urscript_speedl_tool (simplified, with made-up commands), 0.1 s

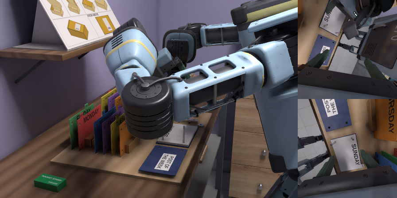R 84 406 1091, -3 100 -8, -95 0 32, 79. L 68 292 960, 57 81 14, 82 -56 -9, 110. Base. Camera 1357, 0 31 95, 100 0 0

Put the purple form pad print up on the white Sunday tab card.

right: speedl(in_tool([-0.190, 0.082, -0.064, 0.01, 0.69, -0.04]), a=5)
right: rq_move(149)
left: speedl(in_tool([0.091, 0.017, 0.004, 0.44, -0.17, 0.20]), a=5)
left: rq_move(1)
set_base([0.000, 0.000, 0.00])
